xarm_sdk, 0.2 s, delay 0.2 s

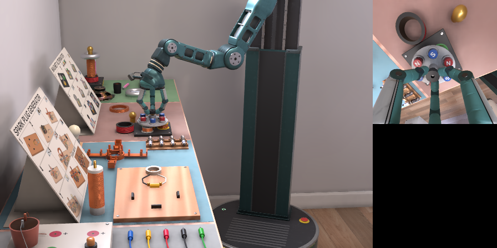R 408 -379 880, 1 0 -100, -78 63 0, 22, tips 0 -23 151, 13 8 150, -17 10 150. Base. Camera 2236 277 1470, -91 -26 -31, -28 96 1
arm.set_servo_cartesian([408.0, -378.7, 880.2, -179.8, 0.3, -128.9])
arm.set_gripper_position(126)
arm.move_thumb(0.0, -23.1, 150.9)
arm.move_index(13.4, 7.7, 150.4)
arm.move_middle(-16.6, 9.6, 150.2)
base.move(0.0, 0.0, 0.0)

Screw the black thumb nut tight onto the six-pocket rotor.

arm.set_servo_cartesian([411.1, -381.4, 882.6, -179.7, -0.2, -128.0])
arm.set_gripper_position(153)
arm.move_thumb(0.0, -26.1, 151.2)
arm.move_index(16.0, 8.7, 150.5)
arm.move_middle(-19.2, 10.5, 150.4)
